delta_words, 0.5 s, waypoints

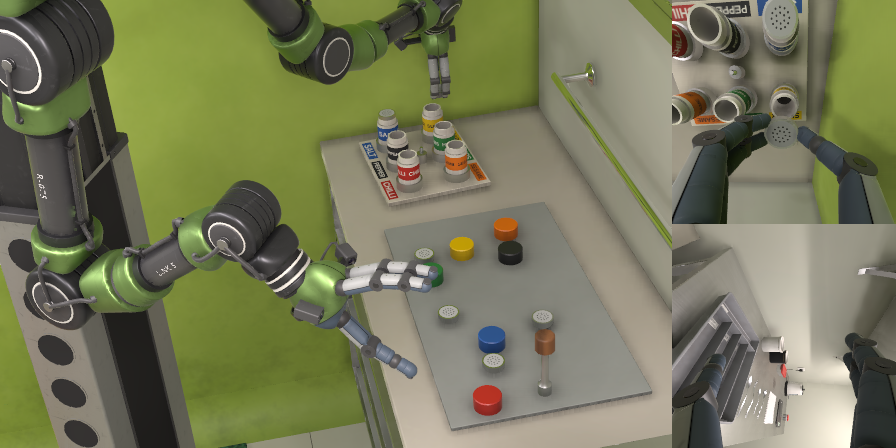R 4 841 1000, 91 20 -36, 19 -98 -8, 126, tips 0 -75 146, 12 74 147, -12 74 147. L 100 1111 2085, 0 100 0, -7 0 100, 27, tips 0 21 144, 12 -22 146, -12 -23 146. Base. Camera 1246, -6 57 82, 99 10 0

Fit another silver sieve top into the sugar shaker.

R right 0 tipaway 0i500500500m500500500 L left 10 down 12 away 1 close 15t500479492i500520492m500520493 B500500500
